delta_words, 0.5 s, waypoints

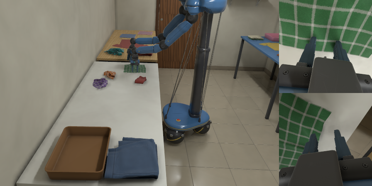R -102 896 2593, -20 98 -7, -58 -6 81, 39. L -33 937 2366, 0 100 0, 100 0 1, 42. Base. Camera 950, 1 45 89, 100 -2 0

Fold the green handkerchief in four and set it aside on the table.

R right 23 up 1 near 10 tipaway 3 ccw 19 tipright 3 L down 1 tipaway 0 B500500500
